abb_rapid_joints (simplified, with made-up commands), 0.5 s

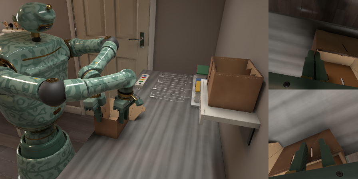R joints 104 10 -94 70 -117 106 37, 572 -34 89, -8 1 -100, -21 -98 0, 25. L joints 116 -3 -105 90 120 -90 117, 470 -80 97, 14 0 -99, 2 100 1, 1. Torso joints 218. Base. Camera 850 -725 606, -28 85 -44, 95 32 1
T_ROB_R: MoveAbsJ [104.2,10.4,-94.4,69.9,-117.5,106.4,37.2], v10, fine, tool0;
T_ROB_R: g_MoveTo 25.0;
T_ROB_L: MoveAbsJ [115.8,-2.8,-104.9,90.1,120.4,-89.6,117.2], v10, fine, tool0;
T_ROB_L: g_MoveTo 0.9;
Set_torso [217.6];
Set_base [0.0,0.0,0.0];

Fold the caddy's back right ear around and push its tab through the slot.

T_ROB_R: MoveAbsJ [105.8,9.0,-95.8,67.6,-115.9,107.2,27.5], v20, fine, tool0;
T_ROB_R: g_MoveTo 25.2;
T_ROB_L: MoveAbsJ [115.9,-2.8,-105.0,90.2,119.7,-89.5,117.4], v10, fine, tool0;
T_ROB_L: g_MoveTo 29.9;
